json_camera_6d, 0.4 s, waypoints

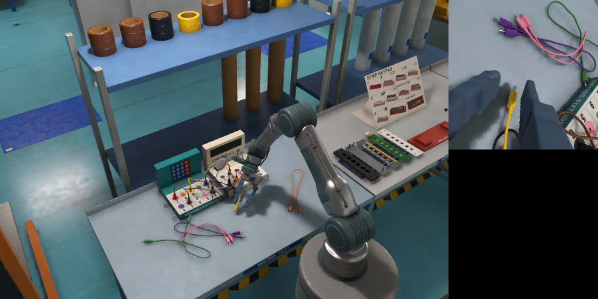R 55 228 1769, -37 93 4, -93 -37 7, 32. Base. Camera 1347, -3 -78 -63
{"arm": {"position": [0.055, 0.228, 1.769], "rotation": [-0.086, 0.014, -0.996, -0.926, -0.370, 0.075], "gripper": 0.032}, "base": [0.000, 0.000, 0.000]}

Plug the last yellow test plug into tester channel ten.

{"arm": {"position": [0.054, 0.231, 1.772], "rotation": [-0.087, 0.012, -0.996, -0.926, -0.370, 0.076], "gripper": 0.032}, "base": [0.000, 0.000, 0.000]}
